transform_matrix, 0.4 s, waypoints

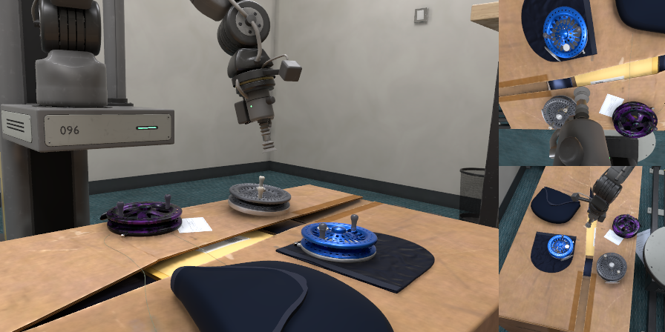R 527 141 560, 26 9 -96, 10 -99 -7, 40. Camera 990 -326 644, -73 67 -16, 67 74 3
matrix: 0.960 0.102 0.259 0.527 0.080 -0.992 0.095 0.141 0.267 -0.070 -0.961 0.560; gripper: 0.040

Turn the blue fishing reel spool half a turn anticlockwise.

matrix: 0.809 0.337 0.481 0.572 0.289 -0.942 0.173 0.183 0.512 -0.001 -0.859 0.501
